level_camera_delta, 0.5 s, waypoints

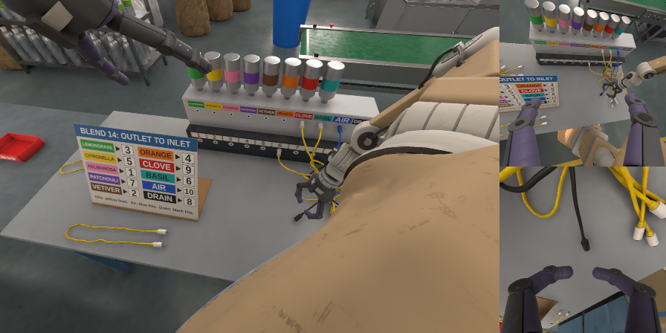R 174 624 309, -33 94 -11, 34 1 -94, 26, tips 0 -21 130, 0 21 131. L -134 150 288, 33 82 48, 94 -25 -22, 126, tips 0 75 146, 0 -74 147. Base. Head -45 52. Camera 705, 0 79 61, 100 0 0

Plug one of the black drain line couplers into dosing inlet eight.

R501535498502482494501i500500500 L500500500 B500500500
